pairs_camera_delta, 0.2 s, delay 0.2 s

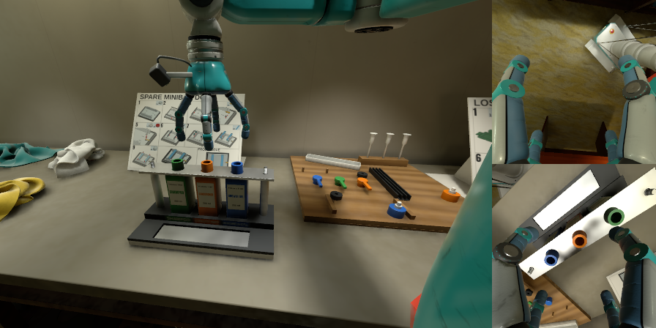R -65 -59 383, 2 92 40, -4 -40 92, 111, tips 0 -61 123, 61 0 124, 0 63 124, -62 0 123. L -403 -60 -154, 0 92 39, 70 -28 66, 126, tips 0 73 123, 73 0 123, 0 -73 123, -73 0 123. Base. Head -46 23. Camera 1107, 0 -92 -39

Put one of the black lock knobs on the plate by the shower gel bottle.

R: position x=+72 y=+0 z=+16 rotation rx=-0.4 ry=-28.7 rz=-12.3 grip=-24 thumb thumb_x=+0 thumb_y=+9 thumb_z=+0 index index_x=-14 index_y=+0 index_z=-1 middle middle_x=+0 middle_y=-17 middle_z=+0 ring ring_x=+18 ring_y=+0 ring_z=+0 | L: position x=+1 y=+0 z=+0 | base forward=+0 left=+0 turn_left=+0.0 | head pan=+0.2 tilt=+0.0
